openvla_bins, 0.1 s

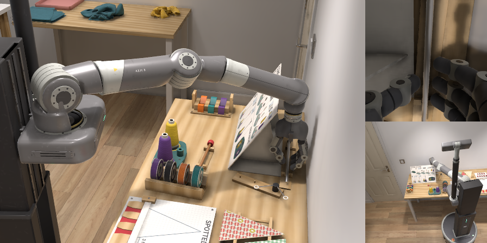R 385 139 1675, 3 86 52, 97 9 -21, 16, tips 0 -20 175, 30 18 178, 0 19 178, -30 18 178. Base. Camera 1010, 1 -86 -51

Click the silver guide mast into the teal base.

128 130 130 128 128 128 27 128 128 128 128 128 128 128 128 128 128 128 128 128 128 128
